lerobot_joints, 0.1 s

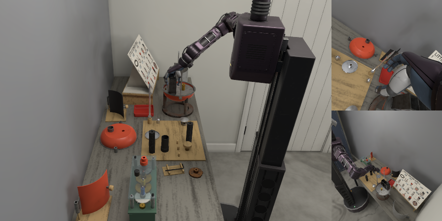R joints 48 79 -86 120 25 -37 69, 404 -281 288, 0 7 -100, 100 8 0, 46, tips 13 10 104, 20 69 106, 5 68 105, -8 34 56, -18 33 50. Torso joints 922. Base. Camera 170 1115 983, 16 -84 -52, -98 -20 3
{"j1.pos": 47.8, "j2.pos": 79.0, "j3.pos": -85.6, "j4.pos": 119.5, "j5.pos": 25.5, "j6.pos": -37.4, "j7.pos": 69.0, "grip.pos": 57, "thumb_x.pos": 13.0, "thumb_y.pos": 9.9, "thumb_z.pos": 104.3, "index_x.pos": 20.3, "index_y.pos": 68.6, "index_z.pos": 105.6, "middle_x.pos": 5.2, "middle_y.pos": 68.3, "middle_z.pos": 105.0, "ring_x.pos": -8.4, "ring_y.pos": 33.9, "ring_z.pos": 55.5, "little_x.pos": -18.3, "little_y.pos": 33.0, "little_z.pos": 49.5, "t1.pos": 922.0, "forward.pos": 0.0, "left.pos": 0.0, "turn_left.pos": 0.0}

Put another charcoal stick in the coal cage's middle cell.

{"j1.pos": 44.5, "j2.pos": 74.6, "j3.pos": -88.6, "j4.pos": 124.2, "j5.pos": 13.8, "j6.pos": -43.3, "j7.pos": 77.4, "grip.pos": 57, "thumb_x.pos": 13.0, "thumb_y.pos": 9.7, "thumb_z.pos": 104.3, "index_x.pos": 20.3, "index_y.pos": 68.7, "index_z.pos": 105.6, "middle_x.pos": 5.2, "middle_y.pos": 68.4, "middle_z.pos": 105.1, "ring_x.pos": -8.5, "ring_y.pos": 33.7, "ring_z.pos": 55.1, "little_x.pos": -18.0, "little_y.pos": 33.3, "little_z.pos": 49.2, "t1.pos": 921.6, "forward.pos": -0.1, "left.pos": 0.1, "turn_left.pos": 0.0}
